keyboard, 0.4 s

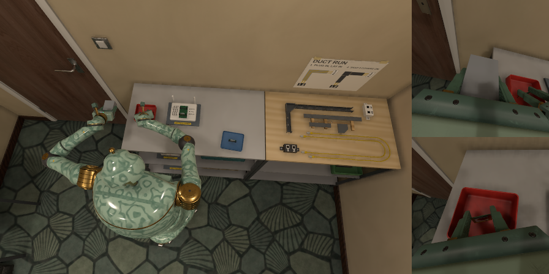R -401 1417 674, -23 74 63, 94 1 33, 43. L -589 1325 663, 5 58 81, 100 0 -6, 59. Base. Camera 1457, 0 94 33, 100 0 0

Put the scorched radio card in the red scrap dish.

R> f1 z21 L> x10
